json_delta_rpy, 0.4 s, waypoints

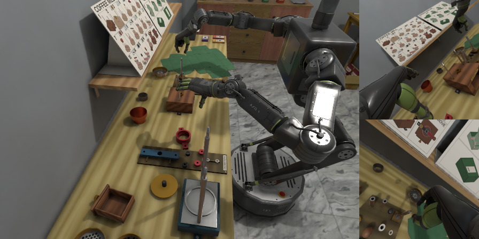R 618 -271 203, 0 0 -100, 100 -10 0, 13, tips 15 27 125, 15 67 126, 6 43 74, -10 40 66, -21 39 60. L 512 213 220, 44 -24 -87, -77 41 -50, 96, tips 15 12 123, 21 -106 124, 4 -106 125, -13 -107 122, -28 -104 102. Base. Camera 455 977 760, 11 -74 -66, -99 -14 0

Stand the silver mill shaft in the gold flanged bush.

{"right": {"position": {"x": 0.1, "y": 2.4, "z": -55.9}, "rotation": {"roll": 0.0, "pitch": 0.1, "yaw": -0.8}, "thumb": {"thumb_x": -0.1, "thumb_y": 0.2, "thumb_z": 0.0}, "index": {"index_x": -0.1, "index_y": -0.3, "index_z": 0.0}, "middle": {"middle_x": 0.1, "middle_y": -0.1, "middle_z": 0.7}, "ring": {"ring_x": -0.2, "ring_y": -0.3, "ring_z": 0.2}, "little": {"little_x": 0.3, "little_y": 0.0, "little_z": 0.0}}, "left": {"position": {"x": 0.3, "y": 0.1, "z": -0.2}}}
